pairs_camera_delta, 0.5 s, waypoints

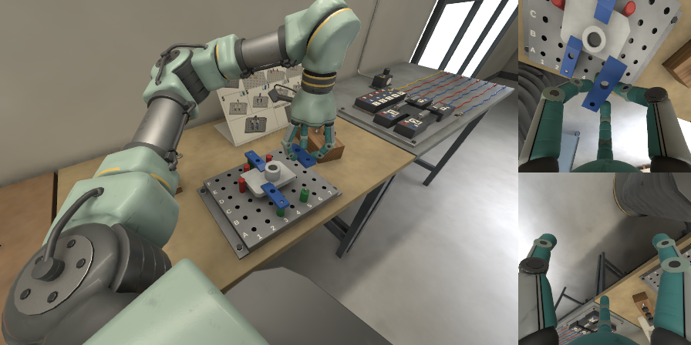R 389 67 197, 0 73 68, -75 -45 48, 142, tips 0 -82 147, 71 41 147, -71 41 147. L 107 -49 490, 0 73 69, 4 -69 73, 32, tips 0 23 145, 24 -13 147, -19 -9 144. Base. Head 41 43. Camera 469, 0 -73 -68

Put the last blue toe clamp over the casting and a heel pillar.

R: position x=+0 y=+0 z=+0 | L: position x=+7 y=+56 z=+46 rotation rx=-0.1 ry=-4.8 rz=-4.9 grip=-15 thumb thumb_x=+0 thumb_y=-4 thumb_z=-2 index index_x=-13 index_y=+6 index_z=-5 middle middle_x=+6 middle_y=+2 middle_z=-3
